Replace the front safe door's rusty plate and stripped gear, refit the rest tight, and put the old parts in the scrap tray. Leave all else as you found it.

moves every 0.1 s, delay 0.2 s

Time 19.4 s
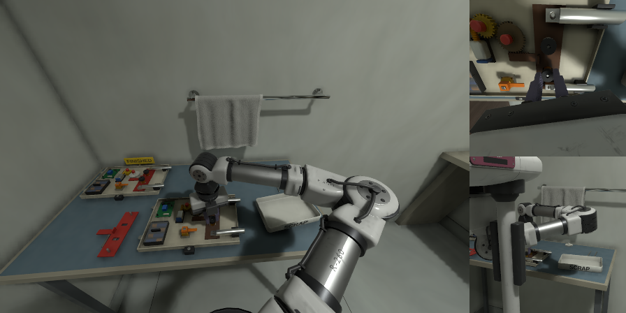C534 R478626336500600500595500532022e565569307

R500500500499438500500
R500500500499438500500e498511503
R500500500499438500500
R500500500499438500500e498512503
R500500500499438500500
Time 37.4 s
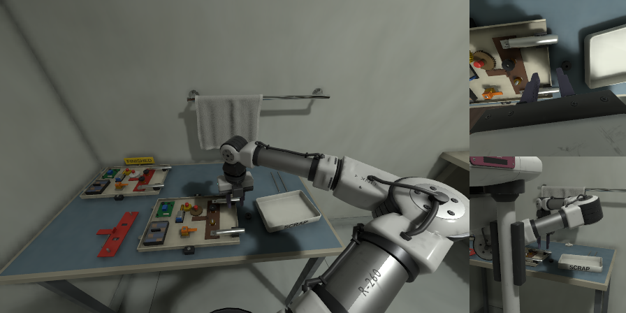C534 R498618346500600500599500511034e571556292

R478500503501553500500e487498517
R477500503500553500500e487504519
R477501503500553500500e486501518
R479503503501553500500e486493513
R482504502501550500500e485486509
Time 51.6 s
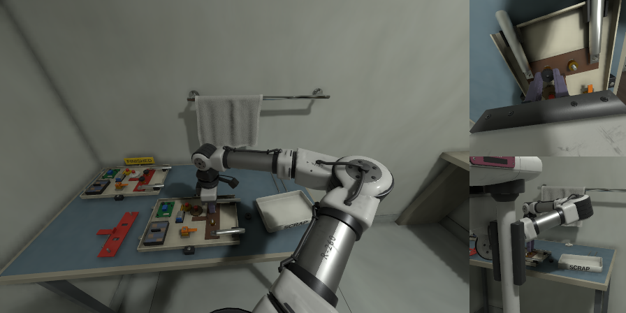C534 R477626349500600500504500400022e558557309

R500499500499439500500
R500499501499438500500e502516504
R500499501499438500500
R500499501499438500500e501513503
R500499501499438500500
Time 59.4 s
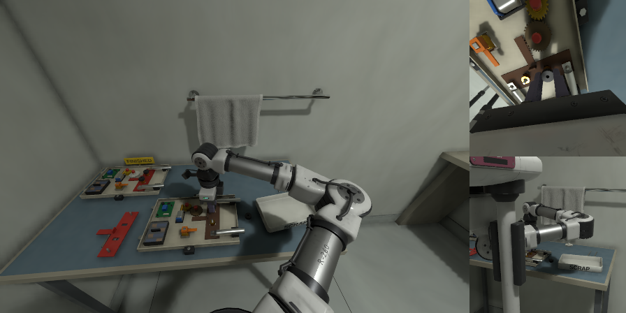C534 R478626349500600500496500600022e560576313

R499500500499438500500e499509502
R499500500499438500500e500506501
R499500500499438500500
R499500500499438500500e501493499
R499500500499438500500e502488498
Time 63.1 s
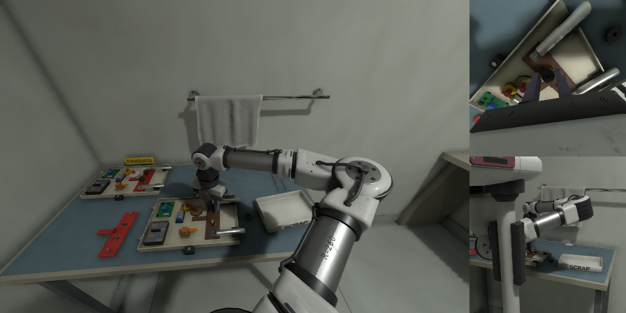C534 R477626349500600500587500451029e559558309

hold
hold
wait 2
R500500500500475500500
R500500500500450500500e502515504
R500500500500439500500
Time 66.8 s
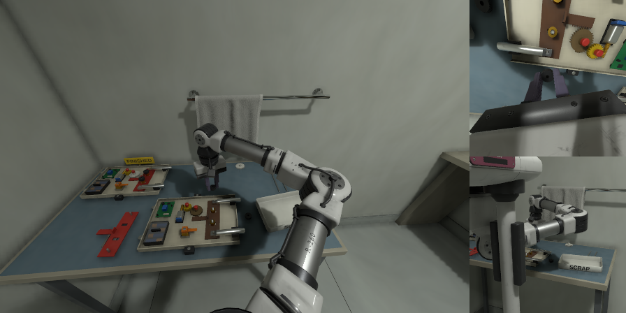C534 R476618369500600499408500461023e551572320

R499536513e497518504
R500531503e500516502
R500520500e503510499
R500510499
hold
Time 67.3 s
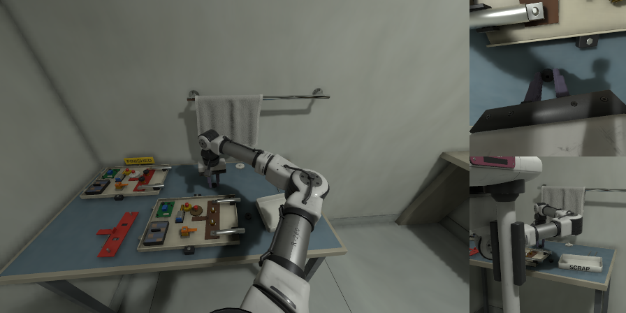C534 R475632382500600500402500481023e545578325

hold
hold
R500501500499500500511
hold
R500501500500500500500
hold
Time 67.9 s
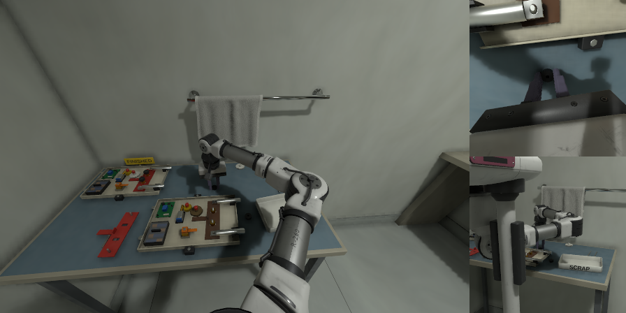C534 R475634382500600500402500481023e545580325

hold
hold
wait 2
R500489500
R500477499
R500467495
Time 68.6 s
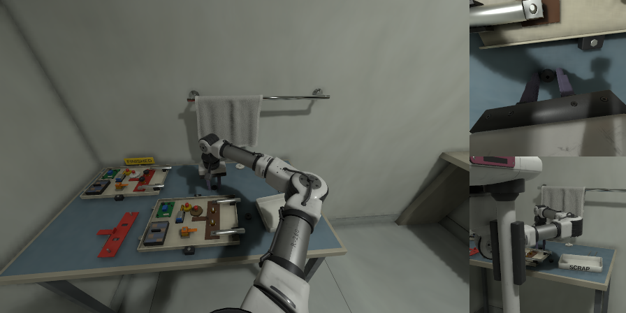C534 R475634382500600500402500481034e545580325

R501465488e504481495
R502472473500502500500e513483489
R503483459500504500494e519489485
R504493451500504500500e523494482
R504498448499504500500e524498481
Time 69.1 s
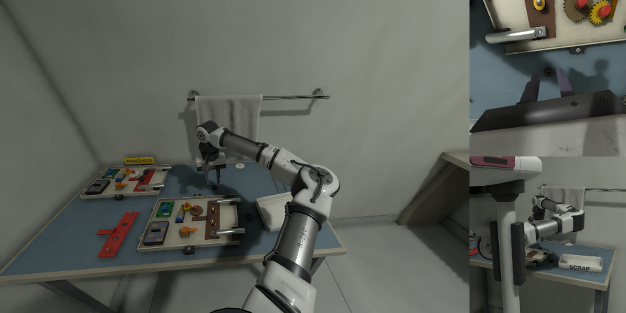C534 R475619377500600500402500482034e548572322

R504500447499504500500e521499482
R504502447499504500500e519498482
R504506448499504500500e519501482
R504511453499504500500e517504484
R502521468499503500500e512509490
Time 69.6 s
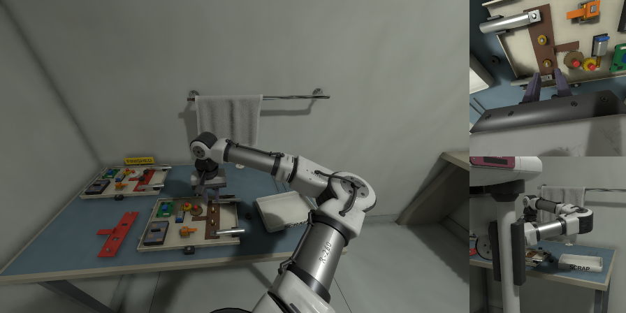C534 R477617350500600501401500489028e559570313

R501528484
R500527495
R500520499
R500510500
hold
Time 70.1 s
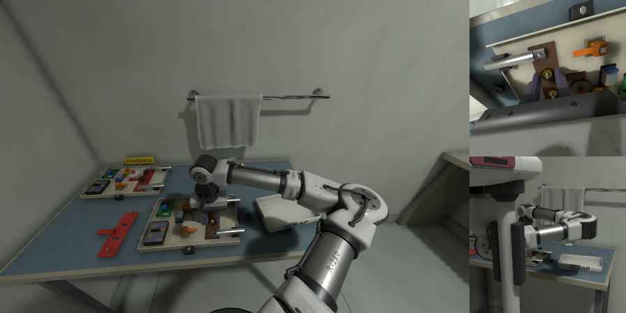C534 R478628336500600500400500493028e565575308

R500500500
R500500500500500500472
hold
hold
hold
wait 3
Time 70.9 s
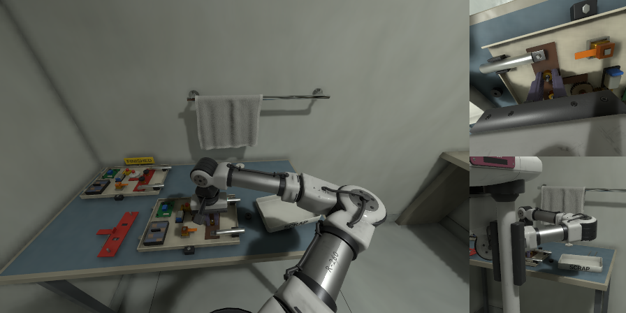C534 R478630336500600500400500493017e565577308

hold
R500489500
R501478500
R507472499e504485493
R517474498e512487484
R533483497e523496471
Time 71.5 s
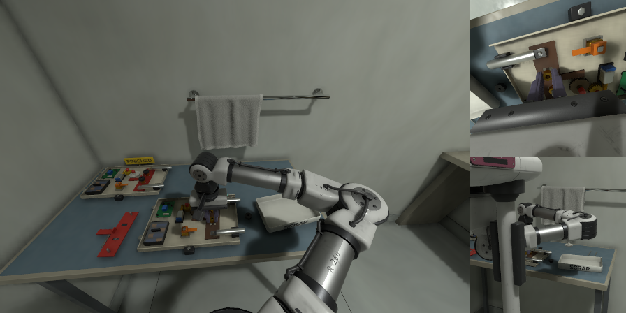C534 R479624336500600500400500493017e565575308

R547492496e530506460
R554498495e531509453
R554501495e528501449
R550510495e523495449
R543519496e517503458
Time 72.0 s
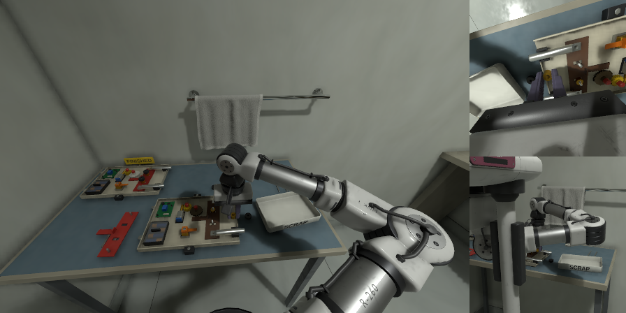C534 R500618334499600500400499493017e576574291

R527530497e511514474
R511536499e505519490
R502530500e502515498
R499519500e501510500
R499508500e500505501
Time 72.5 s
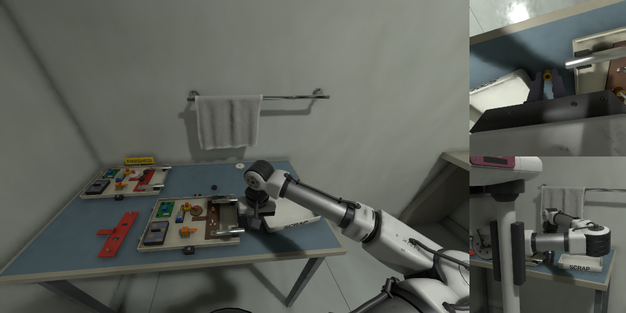C534 R515632332500600500400500493017e584578274

R500502500e500501500
hold
hold
R500501500500500500511
R500500500
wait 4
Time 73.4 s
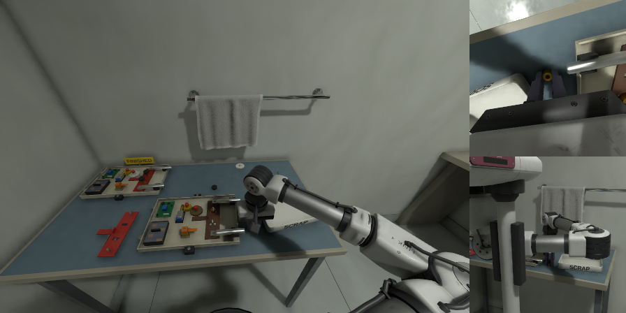C534 R515634333500600500400500493017e584580274

hold
hold
R500488500
R499475501
R494465503e496479507
R486464506
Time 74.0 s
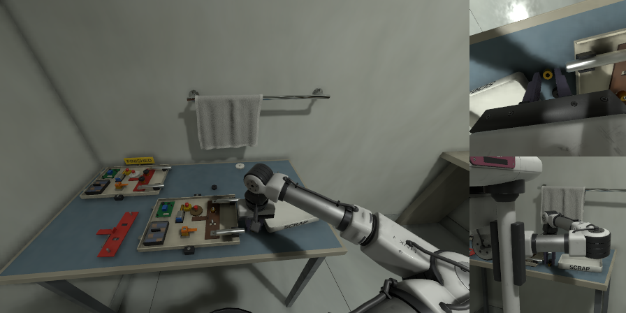C534 R515633332500600500400500493028e584580274

R471474513
R457486519e476484548
R449495522e471487553
R448499522e468491551
R449503522e465494548
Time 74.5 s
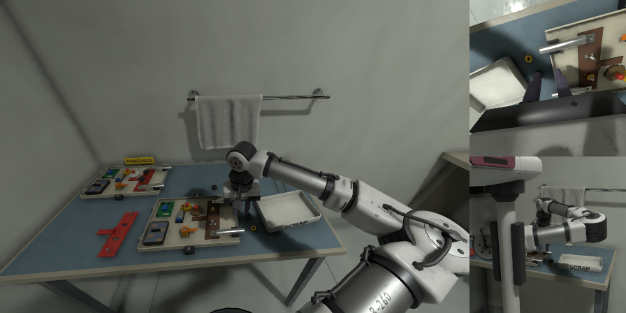C534 R501618339500600500400500493028e578570287

R452508521e465497543
R466518515e474504530
R482526508
R494526503
R498521501
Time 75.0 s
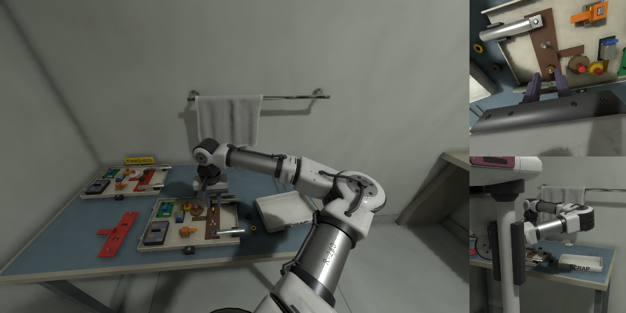C534 R478623348500600499400500493028e561567310

R500512500
hold
hold
R500500500500500500472
R500500500
hold
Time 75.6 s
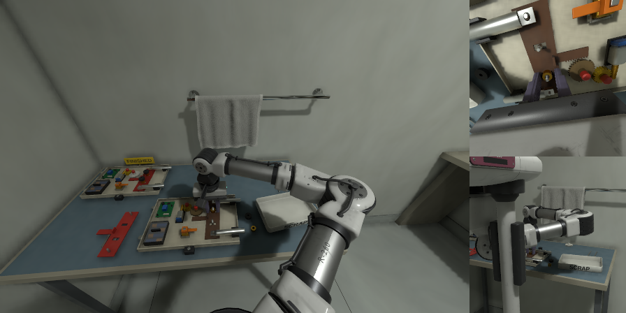C534 R477630349500600500400500493028e560572312

hold
hold
hold
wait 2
R500489500
R500478501
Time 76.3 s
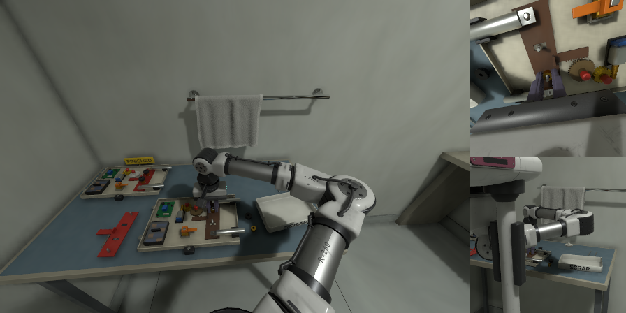C534 R477630349500600500400500493017e560572312

R502472507500504500500e499485498
R505474515500510500500e497484499
R509483531500520500500e495489502
R513492545500529500500e491492506
R515498552500534500500e488494509
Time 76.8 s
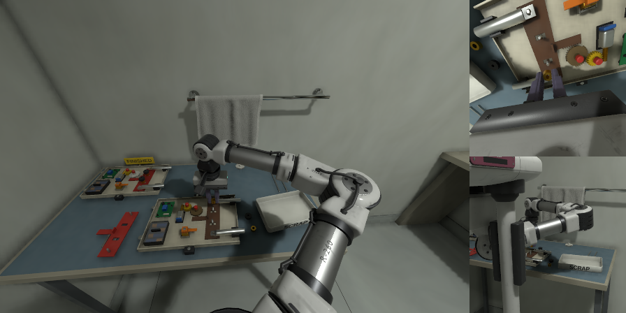C534 R479619353500600500400500503017e560567312

R515501552501535499500
R514510548501532499500
R512521540501527500500
R507531525501517500500e494513508
R503536511e499514504
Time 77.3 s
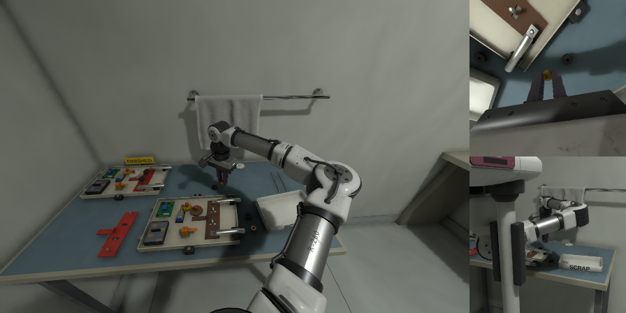C534 R486621379500600499418500557017e553566317

R500530502
R500519500
R500509499
hold
hold
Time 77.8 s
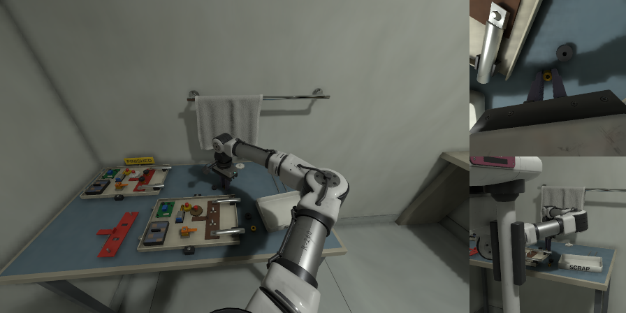C534 R487634383500600500424500565017e552573319

R500501500500500500511
hold
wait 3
R500500500
hold
hold
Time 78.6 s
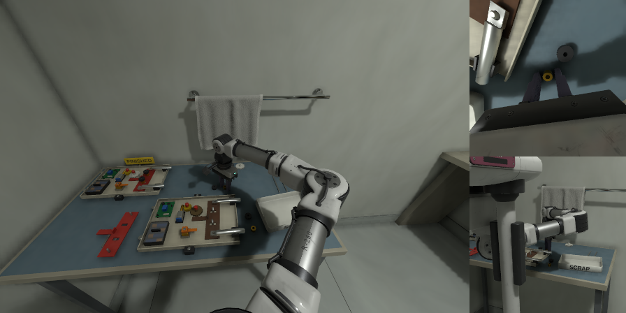C534 R487635383500600500424500565028e552573319

R500488500
R500476499
R501466496e500481496
R501464490500501500500e503480493
R501469476500509500500e509479487
R502478462499518500500e517482480
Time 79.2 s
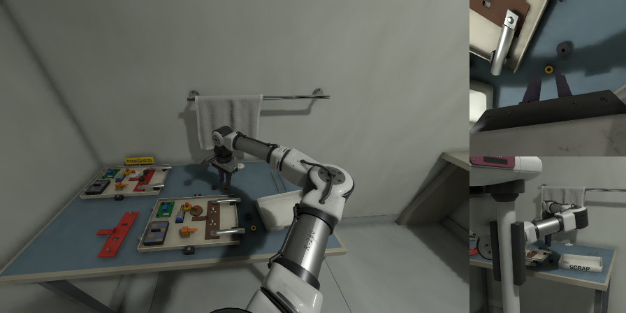C534 R488627383500600500424500565028e552569318

R504488452499521500500e522485475
R504495448500521500500e523488473
R503500446500521500500e522490472
R503501446499522500500e520490472
R504502446499521500500e518489471
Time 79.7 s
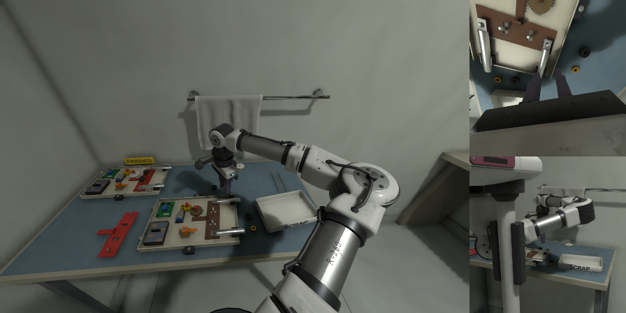C534 R489616360500600501448499586028e561560308

R504502447499521500500e516489471
R503507449499522500500e515494473
R502514454499521500500e517512481
R502524468500513500500e512522492
R501530484500505500500e508520499
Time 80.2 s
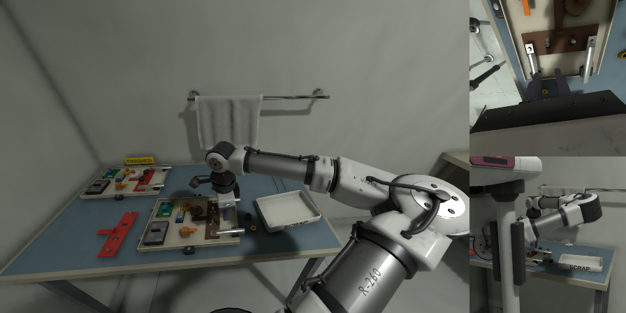C534 R491618333500600500485500599028e570555292

R500527495e503513503
R500520499499500500472e502509503
R499511500
hold
R500500500
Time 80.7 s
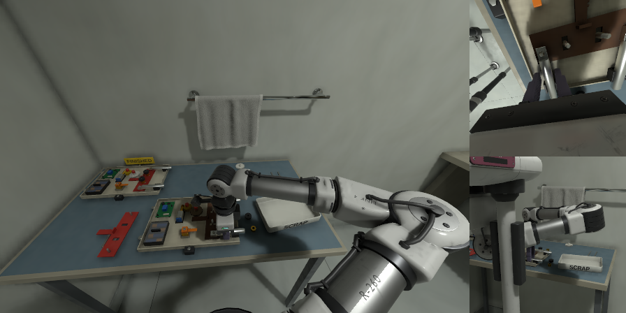C534 R491630327500600500493500600028e574563291

hold
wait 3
R500489500
R501477501
R503470505
R506470512e499488495
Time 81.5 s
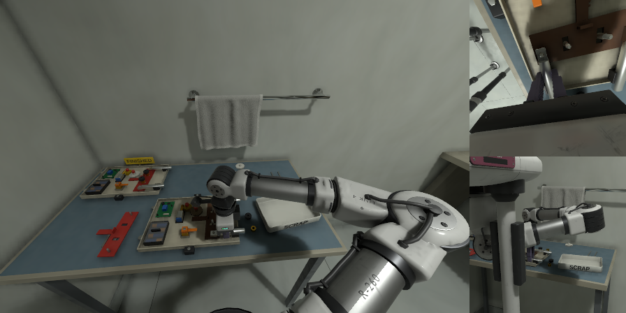C534 R491629327500600499493501600017e574563291

R512476526e500492497
R519484540e499499502
R523493548e498505507
R524497550e496505510
R524499551501500500500e495506512
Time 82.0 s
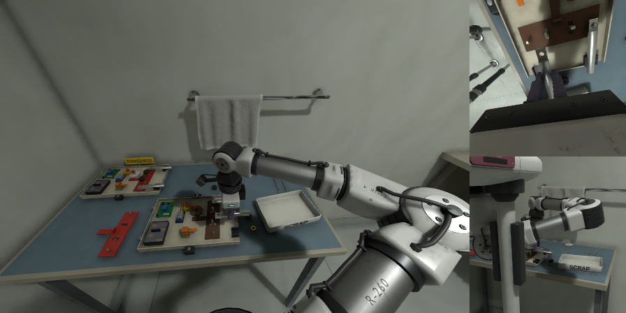C534 R495617335500600500493500600017e574559290

R524500551e493505514
R525502551e491507517
R524505549e490508518
R521515544e491511517
R517525536e493515515
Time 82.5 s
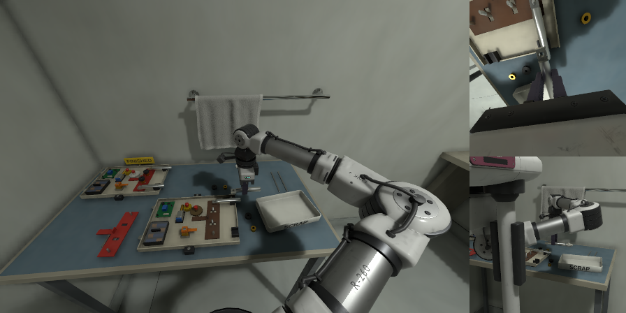C534 R509616363500600499493501600017e570562297

R510535521e497518510
R504538509e500520506
R501530502e502514501
R500519500
R500508499
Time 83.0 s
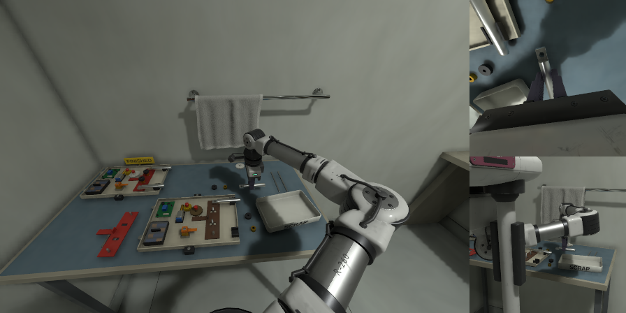C534 R516630378500600499493501600017e568571303

R499502500
hold
hold
R500501500
R500502500
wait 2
R500501500500500500511
hold
R500500500
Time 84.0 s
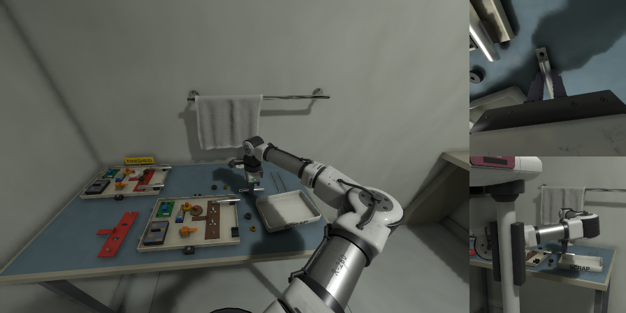C534 R516635378500600500493500600017e568573304

hold
hold
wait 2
R500489500
R500478499
R497468498e498483498
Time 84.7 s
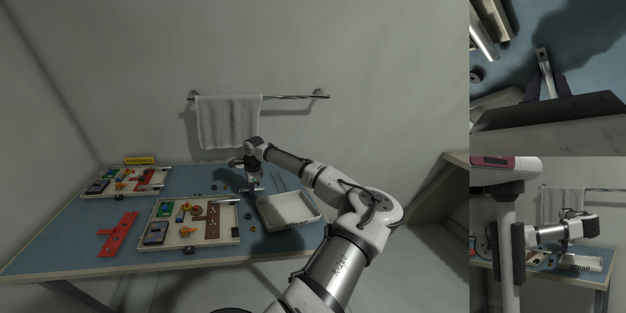C534 R516635378500600500493500600028e568573304

R492466494e497480498
R479473486e496484500
R467485478e496488501
R460494474
R458499472
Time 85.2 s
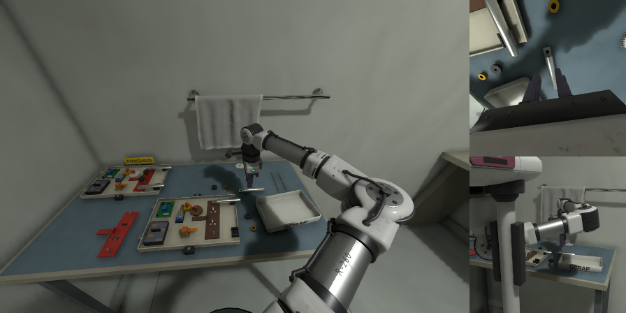C534 R512621376500600500493500600028e567566303

R459504473
R464509476e491497509
R476517484
R489524492
R497524498
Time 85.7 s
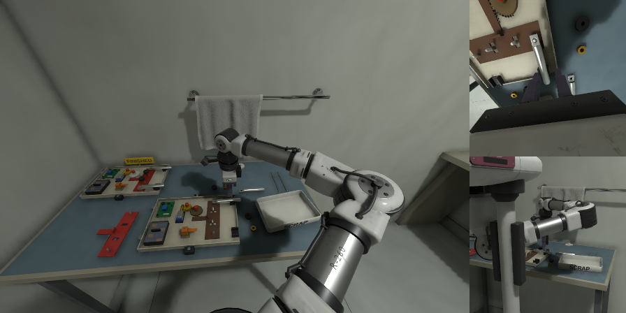C534 R491621362500600500493500600028e563563306

R500519500
R500510500
hold
hold
R500499501500500500472
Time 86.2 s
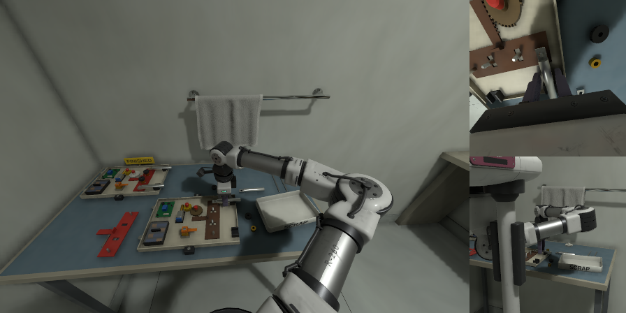C534 R489631360500600500493500600028e563568308

hold
R500500500
hold
hold
hold
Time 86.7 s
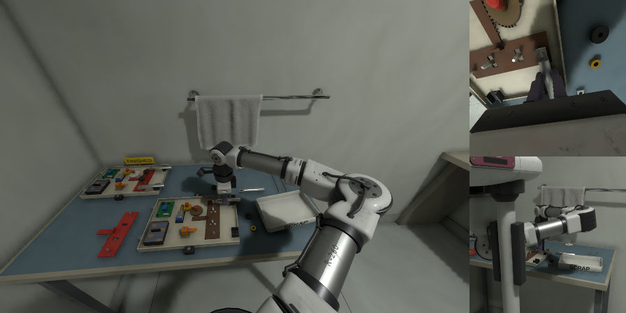C534 R489631360500600500493500600018e563568308

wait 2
R500490500
R500479501e499489498
R502472506e496484499
R503473513
R506482529
R508490543
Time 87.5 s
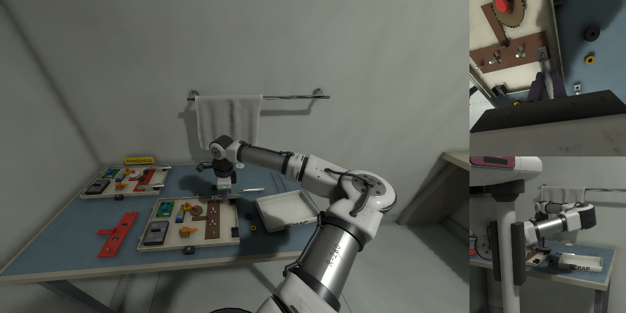C534 R489624361500600500493500600017e563564308

R510497551e481503519
R510501551e480504519
R510510546e481507518
R508520539
R505530524
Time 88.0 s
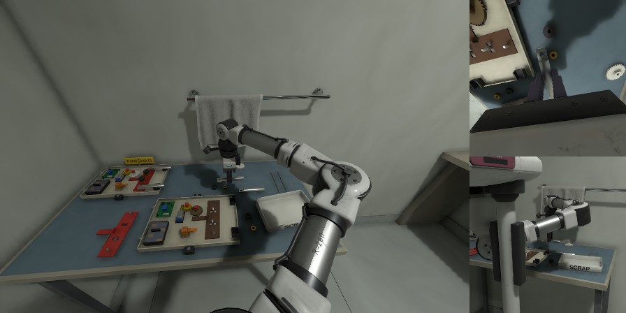C534 R493619382500600499493501600017e555564315

R502534509
R501528501
R500518500e501508501
R500508500e500501500
hold
